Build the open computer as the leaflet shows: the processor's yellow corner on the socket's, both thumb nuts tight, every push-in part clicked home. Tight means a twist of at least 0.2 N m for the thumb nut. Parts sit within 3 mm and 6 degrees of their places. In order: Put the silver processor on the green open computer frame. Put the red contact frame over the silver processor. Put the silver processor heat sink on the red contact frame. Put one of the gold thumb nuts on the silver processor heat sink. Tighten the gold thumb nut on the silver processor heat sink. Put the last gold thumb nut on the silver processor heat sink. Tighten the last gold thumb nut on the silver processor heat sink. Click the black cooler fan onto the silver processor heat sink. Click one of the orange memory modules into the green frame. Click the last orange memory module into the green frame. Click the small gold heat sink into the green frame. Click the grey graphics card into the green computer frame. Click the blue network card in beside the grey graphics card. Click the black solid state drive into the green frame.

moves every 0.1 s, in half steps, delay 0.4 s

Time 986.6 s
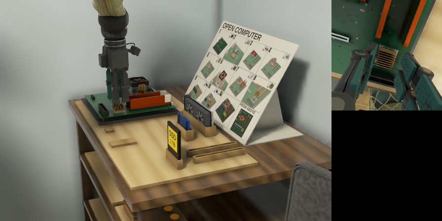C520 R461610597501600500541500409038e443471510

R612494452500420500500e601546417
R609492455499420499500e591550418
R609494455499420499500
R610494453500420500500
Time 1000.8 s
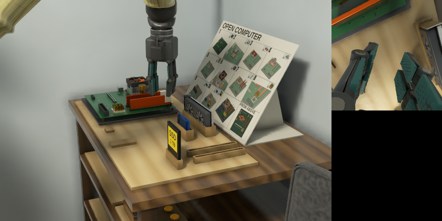C520 R497603581500600499597500474038e475482483

R541518483500470500500
R518518492500484500500
R504508498500494497500
hold
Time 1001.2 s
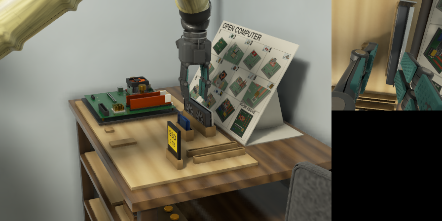C520 R520604571499600499596501529038e490496466

hold
R500498500500500500500
hold
hold
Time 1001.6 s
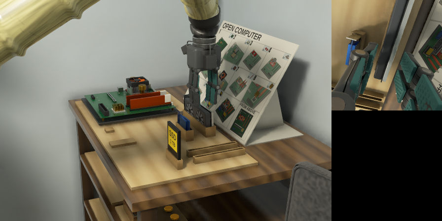C520 R522606570500600499593500536038e492498465

R491500521
R483502542
R479508552500498500500
R480514547
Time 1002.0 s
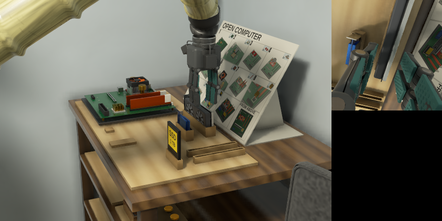C520 R523606569500600499593500536038e492498465

R487518531
R493526516e505516515
R499530504
R500530500
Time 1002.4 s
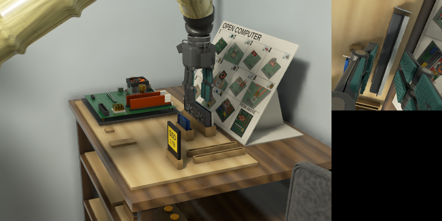C520 R519608579500600499593501537038e490499475

R499530499
R497526500
R499516501
hold
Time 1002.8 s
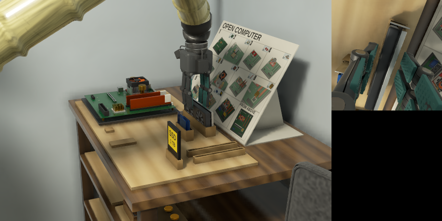C520 R518614581500600500593501537038e491502478

hold
hold
R499498499500500500462
hold
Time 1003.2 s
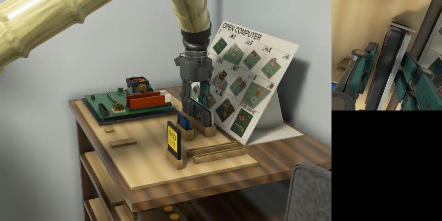C520 R518618581500600500593500537038e492504479

hold
R497500500
hold
hold
R497490500
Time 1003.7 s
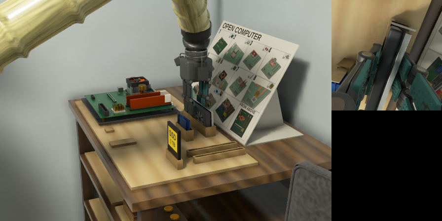C520 R518618581500600500593500537024e492503479

R497472500
R497452500
R496440502e494480483
R481434512
R460430528
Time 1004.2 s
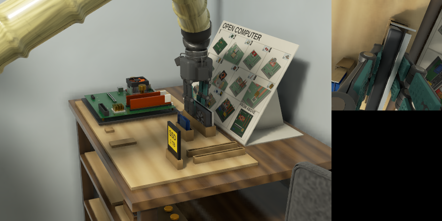C520 R518617581500600500593500536024e492503479

R432440546
R410460558e464470543
R400476565e463478553
R399486566e462482558
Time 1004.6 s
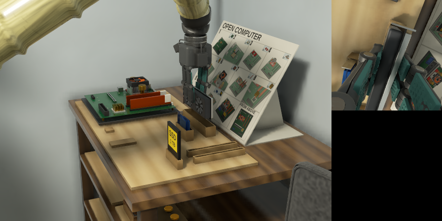C520 R516604583499600500593500537024e488496477

R399486566e459482561
R397486565e456484561
R397486568e455486562
R397488568e452490565
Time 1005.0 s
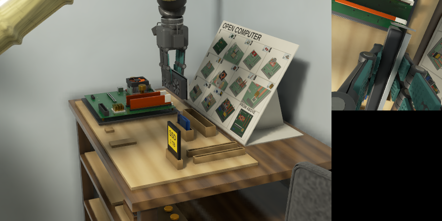C520 R499597594500600499593500537024e482492485

R399496566e452494565
R400508562501500499500e451502566
R412526555e458510562
R433546541
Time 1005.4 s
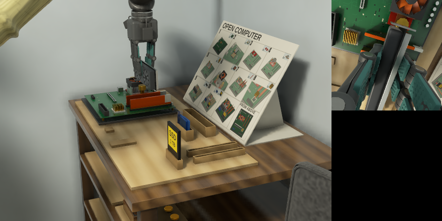C520 R474594610500600499593500537024e470488502

R460554528
R482550513
R494532503
R499514499
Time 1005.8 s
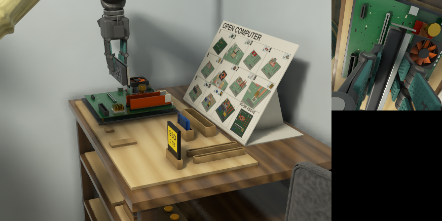C520 R454598623501600500593499537024e460490516

hold
hold
R500498500499500501500
R501502499497502506500
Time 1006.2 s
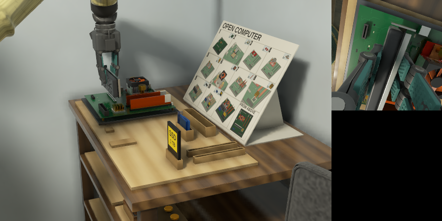C520 R450607626501600500593499537024e459493521

R503506500496502507500
R503508500497500506500
R499510499
R497510500
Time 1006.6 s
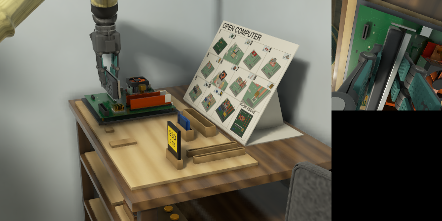C520 R450608626499600499593501536024e460494521

R497508500
R499510499
R499510499
R499510499
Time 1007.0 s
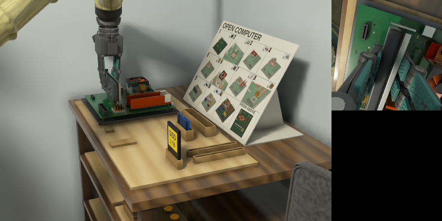C520 R450610626496600498593504536024e462496521

R500514500
R500518500
R500524500
R499526499
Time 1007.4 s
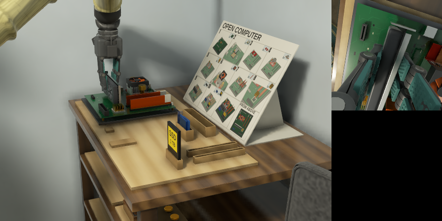C520 R450611626498600498593503536024e461496522

R500500503500500500500
R500500500499500501500
hold
hold
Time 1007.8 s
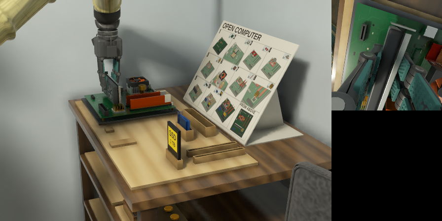C520 R450612626498600499593503536024e461497522

hold
hold
R500498500499500504500
R500496500
hold
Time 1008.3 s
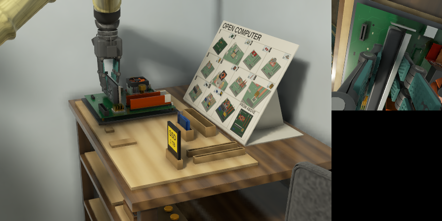C520 R450612626498600498593503536024e461496522

hold
R499496501499500504510
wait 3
R500490500
R500468500
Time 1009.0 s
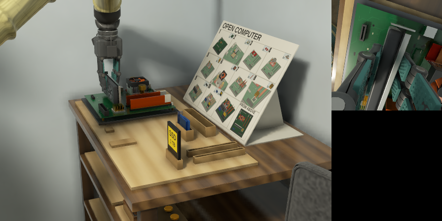C520 R450611626497600498593503536034e461496522

R504450496
R510444487
R526456470
R551476443e534480441
